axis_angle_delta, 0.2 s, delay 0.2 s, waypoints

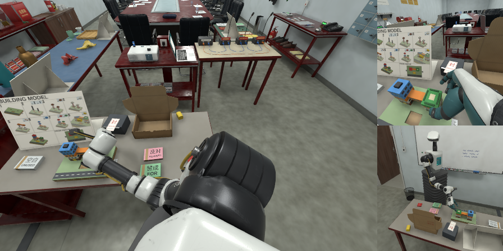R 618 -245 138, 56 32 -77, 47 -88 -2, 45, tips 15 6 124, 15 87 126, 7 44 74, -10 40 64, -21 39 57. Base. Head -65 48. Camera 27 -73 730, 28 -60 -74, -90 -43 0

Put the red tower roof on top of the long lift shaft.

position: -8.1 -3.9 3.0; rotation: 0.76 -0.09 -0.65 11.4; gripper: 4.5; thumb: 0.0 -0.1 0.0; index: 0.0 0.0 0.0; middle: 0.0 0.0 0.0; ring: 0.0 0.0 0.2; little: 0.0 0.0 0.2
base: 0.0 0.0 -0.1
